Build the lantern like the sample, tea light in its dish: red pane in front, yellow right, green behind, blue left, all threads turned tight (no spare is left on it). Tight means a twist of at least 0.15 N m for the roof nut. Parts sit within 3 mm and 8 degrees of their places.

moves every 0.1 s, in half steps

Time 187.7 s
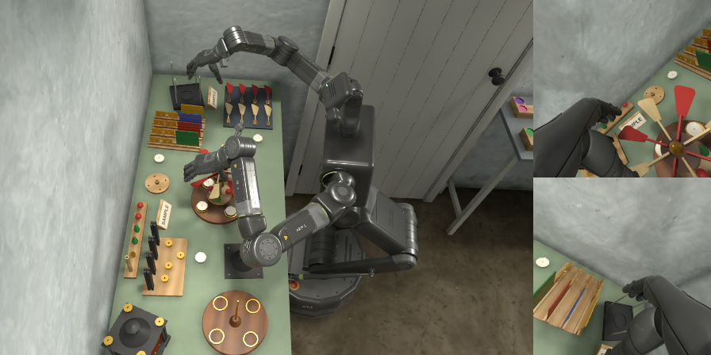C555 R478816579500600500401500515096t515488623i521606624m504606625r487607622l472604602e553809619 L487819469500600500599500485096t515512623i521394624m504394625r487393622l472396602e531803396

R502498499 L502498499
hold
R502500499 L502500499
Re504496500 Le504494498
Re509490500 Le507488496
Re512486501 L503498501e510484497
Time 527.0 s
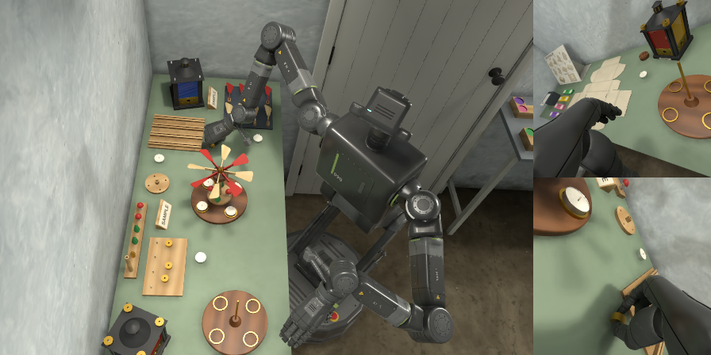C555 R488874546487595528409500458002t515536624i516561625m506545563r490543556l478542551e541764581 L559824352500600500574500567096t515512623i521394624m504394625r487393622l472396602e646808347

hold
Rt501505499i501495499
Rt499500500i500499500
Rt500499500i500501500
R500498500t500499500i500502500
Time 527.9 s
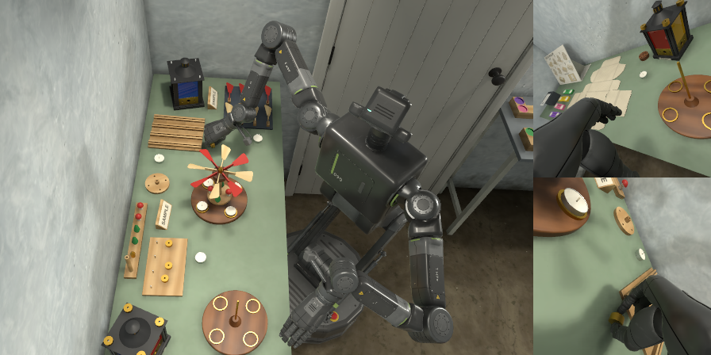C555 R488872546487595528409500458008t515532624i516564625m506545563r490542556l478542551e542763581 L559824352500600500574500567096t515512623i521394624m504394625r487393622l472396602e646808347

R501464497t500488500i500511500m500499507r500498506l500499503
R502466499t500491500i500506500m500500506l501498506
R500478500496506502500m500500506l501499503
R501490502493514504500m500500505r500500502l500500503
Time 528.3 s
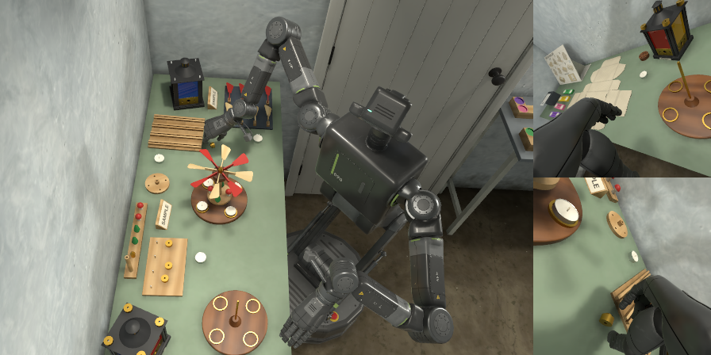C555 R488867546487595527408499461023t515521624i516573625m506544570r490540562l478540556e545759581 L559824352500600500574500567096t515512623i521394624m504394625r487393622l472396602e646808347

R501496502487522504500m500499505r500500502l500500502
R500496500483528506500
R500496500479530508500r500500502
R500496500479532508500r500500502l501500501
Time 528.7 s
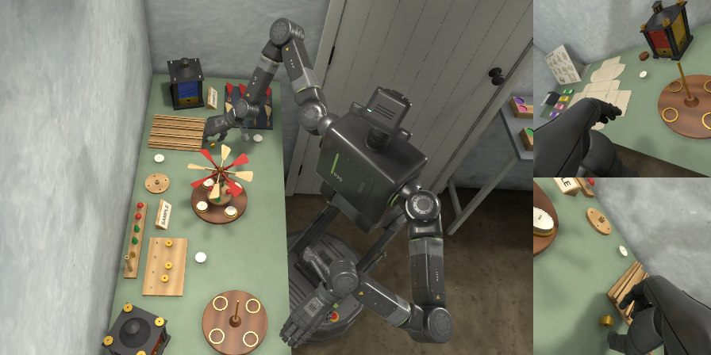C555 R488867547487598517403491479023t515521624i516573625m506543574r490540564l478540558e549762584 L559824352500600500574500567096t515512623i521394624m504394625r487393622l472396602e646808347

R501496502479532506500
R501498502479534506500
R501498502479534508500l500499501
R501498502479532508500
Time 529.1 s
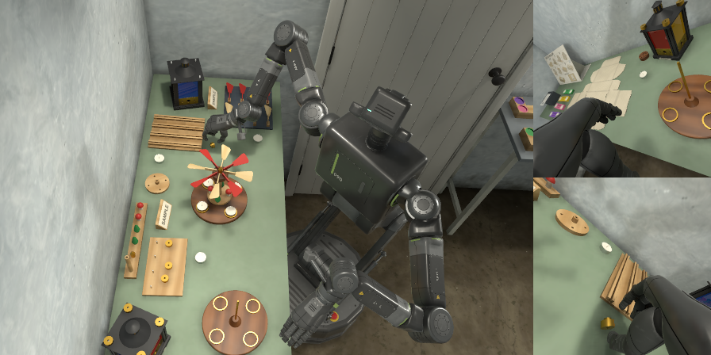C555 R488867547485599507401485501023t515521624i516573625m506543574r490540565l479540559e553766586 L559824352500600500574500567096t515512623i521394624m504394625r487393622l472396602e647808347

R501496502479532506500
R503498501480532505500
R502498499481532507500
R502498499479532508500
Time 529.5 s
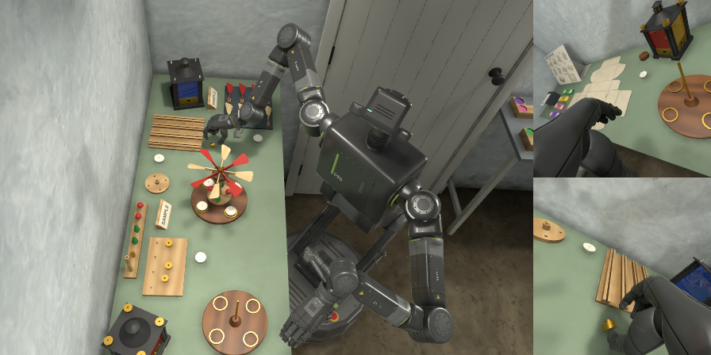C555 R488866547480598495406482529023t515521624i516573625m506543574r490540566l478539560e556770588 L559824352500600500574500567096t515512623i521394624m504394625r487393622l472396602e647808347

R501498502479534508500
R503498501479534506500
R503498501479532506500
R503498501481532507500
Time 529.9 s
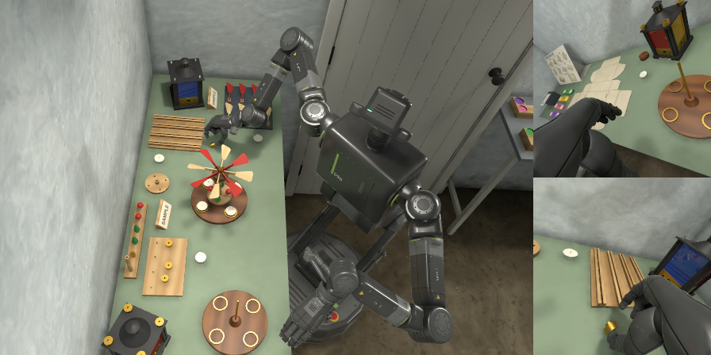C555 R488866547473595486416484552023t515521624i516573625m506543574r490540566l478539560e560775589 L559824352500600500574500567096t515512623i521394624m504394625r487393622l472396602e647808347

R503498501481532507500
R502498499479532508500
R502500499479532506500
R502500499479532506500
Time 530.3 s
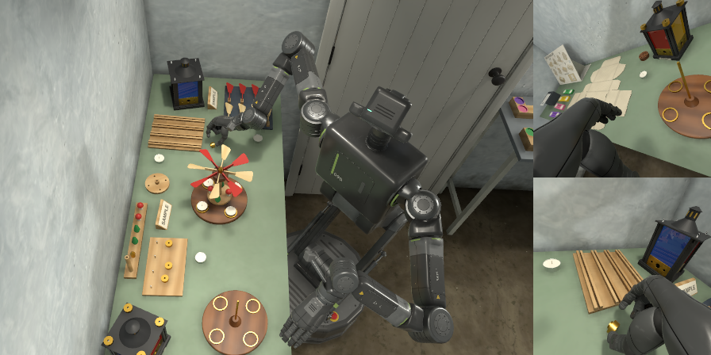C555 R488866547465592480429488570023t515521624i516573625m506543574r490540566l478539560e562781590 L559824352500600500574500567096t515512623i521394624m504394625r487393622l472396602e646808347

R500498500481532507500
R503498501481532507500
R502498499483528506500
R502498499485524505500
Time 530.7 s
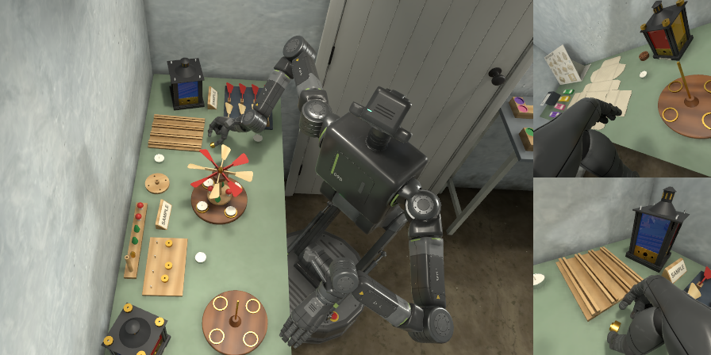C555 R488866548455586476448497586023t515521624i516573625m506543574r490540566l478539560e564786590 L559824352500600500574500567096t515512623i521394624m504394625r487393622l472396602e646808347

R501498497490516503500
R501500497494510501500
hold
hold
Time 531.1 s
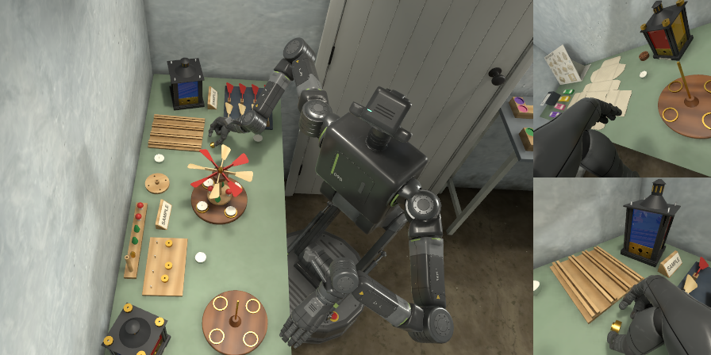C555 R488866547453585476454500589023t515521624i516573625m506543574r490540566l478539560e564788590 L559824352500600500574500567096t515512623i521394624m504394625r487393622l472396602e646808347

hold
R499508498500504500500
R501518497500508500500
R501520497500508500500
R501516497
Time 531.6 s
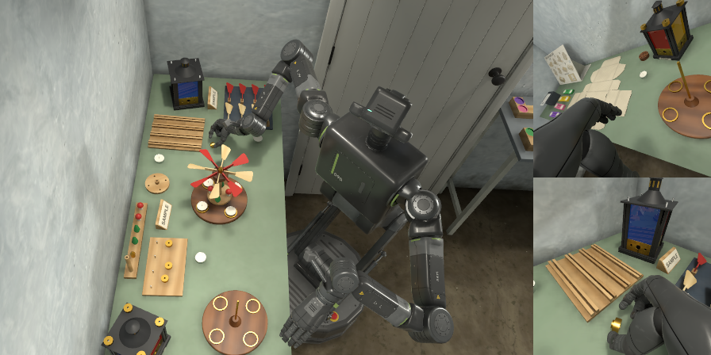C555 R488869547452585477457500590023t515521624i516573625m506543574r490540566l478539560e562790590 L559824352500600500574500567096t515512623i521394624m504394625r487393622l472396602e647808347

R499516498
R499516498
R499516498
R501514497
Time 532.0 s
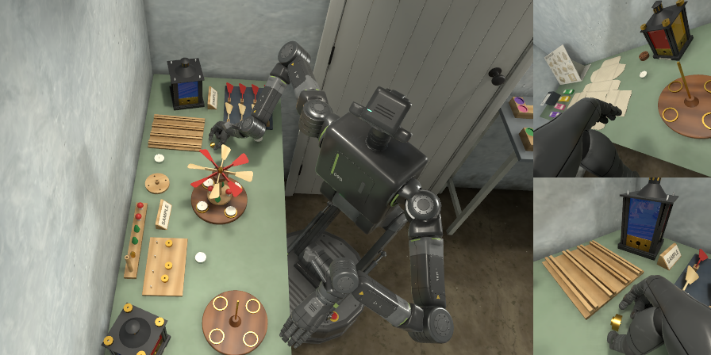C555 R488873547452585478458500591023t515521624i516573625m506543574r490540566l478539560e560792589 L559824352500600500574500567096t515512623i521394624m504394625r487393622l472396602e646808347

R501508497
hold
hold
R499498498t500502500i500497500
Rt500505500i500495500
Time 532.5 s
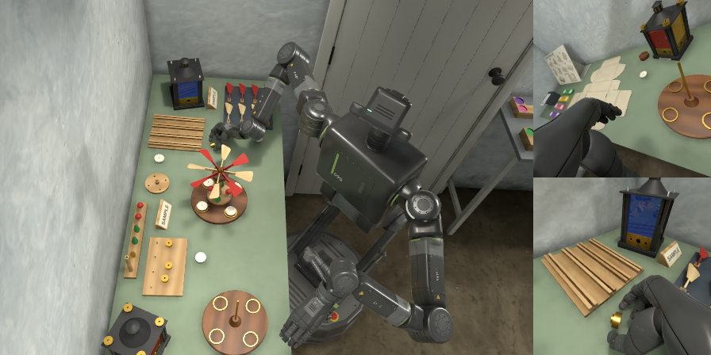C555 R488874547452585478458500591021t515522624i516572625m506543574r490540566l478539560e559792589 L559824352500600500574500567096t515512623i521394624m504394625r487393622l472396602e646808347

hold
Ri499495500
Rt500503500i500495500
Rt500503500i500495500
